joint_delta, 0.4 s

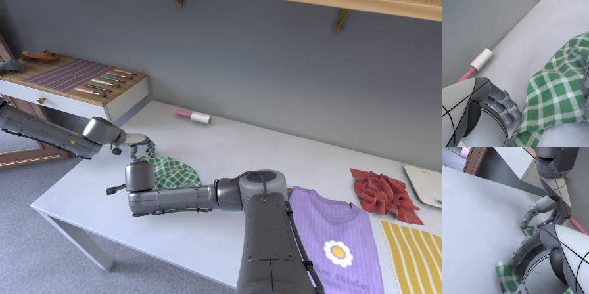R joints 66 12 -97 96 19 -61 83, 546 200 17, 3 2 -100, 78 62 3, 34, tips 14 25 134, 25 76 135, 7 76 135, -11 77 131. L joints 64 66 -105 98 13 -19 82, 678 287 18, 3 -1 -100, -89 45 -3, 43, tips 14 -22 134, 25 -80 136, 7 -80 135, -12 -81 131. Torso joints 713. Base. Camera 198 -170 673, 71 17 -69, 31 -95 8

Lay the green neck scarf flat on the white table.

R498498499494500503499499t500501500i500500501m500500501r500499500 L494497504495497501501499t500499500i500500500m500501500r500500500 B500500500
